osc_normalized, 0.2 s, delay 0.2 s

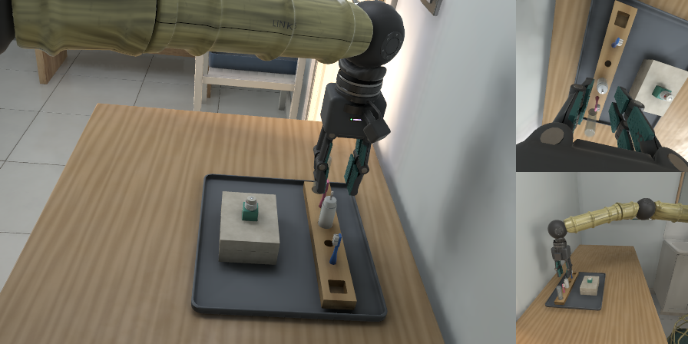R 949 192 121, -1 0 -100, -98 -18 1, 38. Base. Camera 885 -496 582, -7 82 -57, 98 15 10

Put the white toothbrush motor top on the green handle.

[0.000, 0.000, -0.046, 0.000, 0.000, 0.000, 0.31, 0.000, 0.000, 0.000]
